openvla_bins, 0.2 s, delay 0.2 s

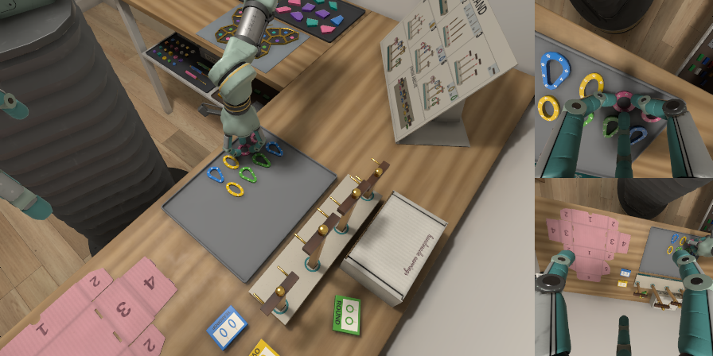R -282 -7 312, 3 52 86, 87 -44 23, 142, tips 0 -82 147, 71 41 147, -71 41 147. L -61 -82 832, 3 52 85, -25 -82 51, 24, tips 0 20 145, 18 -10 145, -18 -10 146. Base. Camera 690, -3 -52 -86

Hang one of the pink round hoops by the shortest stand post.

128 128 128 128 128 128 255 128 128 128 128 128 128 128 128 128 128 124 120 129 131 130 16 128 128 128 128 128 128 128 128 128 128 128 128
